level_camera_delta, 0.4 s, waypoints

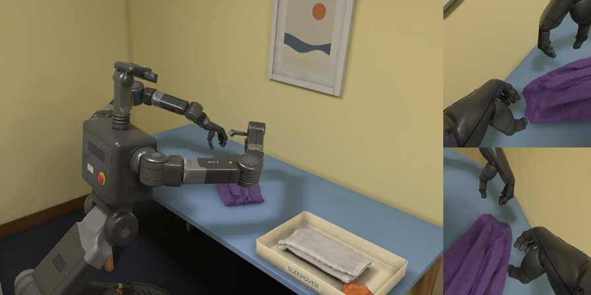R 150 810 1761, 0 100 9, -1 -9 100, 41, tips 15 19 124, 21 75 125, 4 75 125, -13 76 121, -28 77 109. L 7 809 1891, 7 100 4, -89 8 -44, 42, tips 15 -19 124, 21 -75 125, 4 -76 125, -13 -76 122, -28 -78 109. Base. Camera 1721, 1 40 92, 100 -3 0

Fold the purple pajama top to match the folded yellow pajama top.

R501500499500500500501t500500500i500500500m500500500r500500500l500500500 L501500499500500500501t500501500i500500500m500500500r500500500l500500500 B510390644
